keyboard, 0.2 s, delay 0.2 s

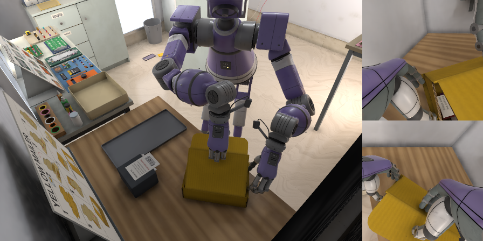R 89 697 540, 8 93 35, -21 36 -91, 40, tips 15 20 124, 21 74 125, 4 75 125, -13 75 122. L 187 795 475, -37 93 8, 16 -2 99, 65, tips 16 -6 124, 21 -86 125, 4 -86 125, -13 -87 122. Base. Camera 883, -6 71 70, 100 8 0

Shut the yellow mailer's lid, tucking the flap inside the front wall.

R> d2 f4 w4 k8 j2 x1 L> x2 thumb -1 0 0
